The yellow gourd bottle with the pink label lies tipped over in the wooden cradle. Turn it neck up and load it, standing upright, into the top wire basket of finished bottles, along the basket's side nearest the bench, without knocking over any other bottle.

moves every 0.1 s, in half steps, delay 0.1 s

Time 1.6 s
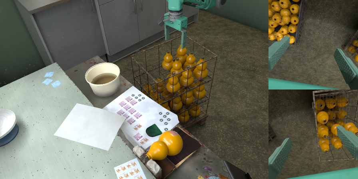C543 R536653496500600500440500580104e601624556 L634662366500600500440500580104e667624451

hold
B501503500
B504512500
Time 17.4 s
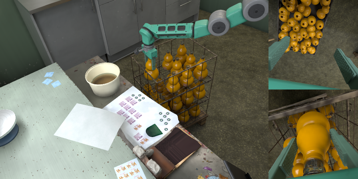C543 R504719532501600501453500588071e592635504 L657662302500600500441500580104e691625387

R498572500
R498548500
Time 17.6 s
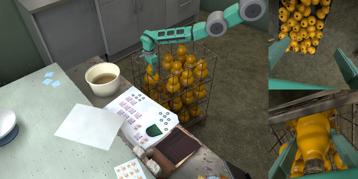C543 R504729532501600501453500588071e589636504 L657662302500600500441500581104e691625387

R498528502
R500516502
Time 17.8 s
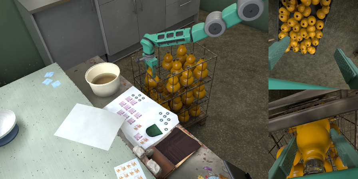C543 R503734532500600501453499588071e588637505 L657662302500600500441500580104e691625387

R500506500
hold
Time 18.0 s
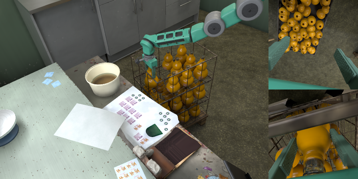C543 R503734532500600501453499588071e587637505 L657662302500600500441500580104e691625387

hold
R500498498
hold
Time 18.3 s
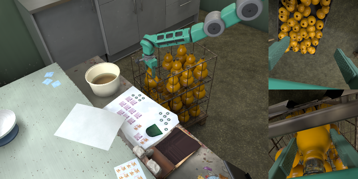C543 R503734532500600501453499588071e587637505 L657662302500600500441500581104e691625387

R500498500
hold
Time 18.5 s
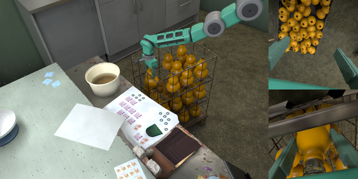C543 R503734532500600501453499588071e587637505 L657662302500600500441500581104e691625387

R500500502500500500516
hold
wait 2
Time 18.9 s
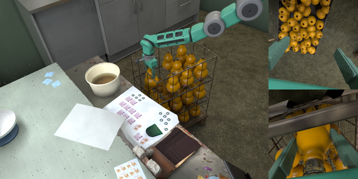C543 R503734532500600501453499588071e587637505 L657662302500600500441500580104e691625387

hold
hold
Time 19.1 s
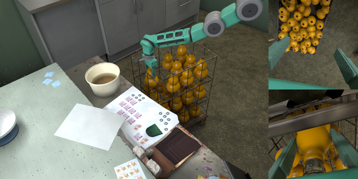C543 R503734532500600501453499588074e587637505 L657662302500600500441500580104e691625387

hold
hold
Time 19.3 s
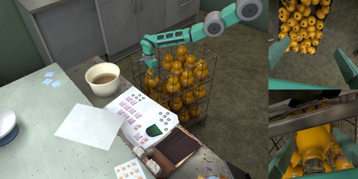C543 R503734532500600501453499588087e587637505 L657662302500600500441500581104e691625387

hold
R502490498
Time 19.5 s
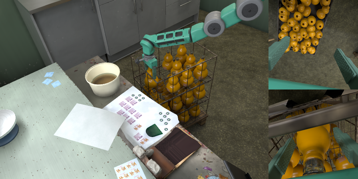C543 R503734532500600501453499588087e587637505 L657662302500600500441500580104e691625387

R504476499
R502452500
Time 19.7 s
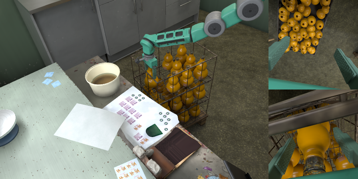C543 R503733532500600501453499588087e587637505 L657662302500600500441500580104e691625387

R500426502
R498404502
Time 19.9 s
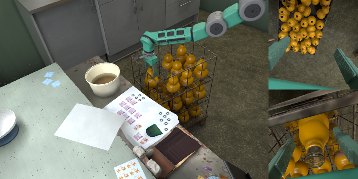C543 R503727532500600501453499588087e589637504 L657662302500600500441500580104e691625387

R500396500
R500396500
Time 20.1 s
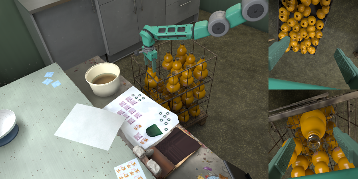C543 R503716532500600501453499588087e592636504 L657662302500600500441500580104e691625387

R500408500
R500430500
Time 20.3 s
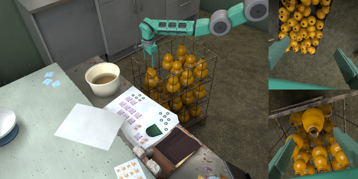C543 R503706532500600501453499588087e593635503 L657662302500600500441500580104e691625387

R500454500
R500476498
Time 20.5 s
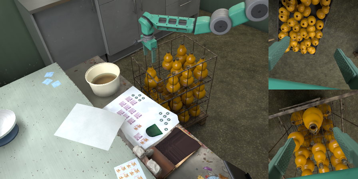C543 R503699532500600501453499588087e594633503 L657662302500600500441500581104e691625387

R500492500
hold
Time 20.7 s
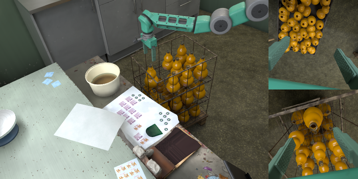C543 R503697532500600501453499588087e593633503 L657662302500600500441500580104e691625387

hold
hold
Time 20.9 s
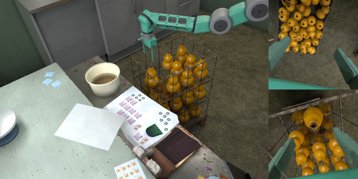C543 R503697532500600501453499588087e593633503 L657662302500600500441500580104e691625387

hold
hold
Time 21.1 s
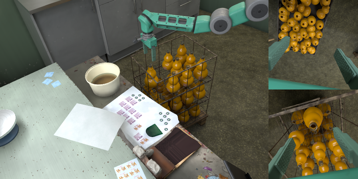C543 R503697532500600501453499588087e593632503 L657662302500600500441500580104e691625387

hold
hold
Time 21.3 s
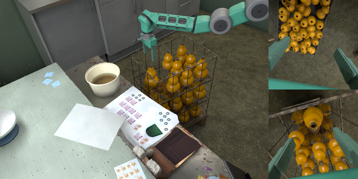C543 R503697532500600501453499588087e593632503 L657662302500600500441500580104e691625387

hold
hold
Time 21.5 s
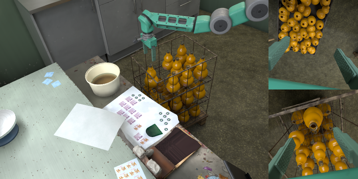C543 R503697532500600501453499588087e593632503 L657662302500600500441500580104e691625387

done
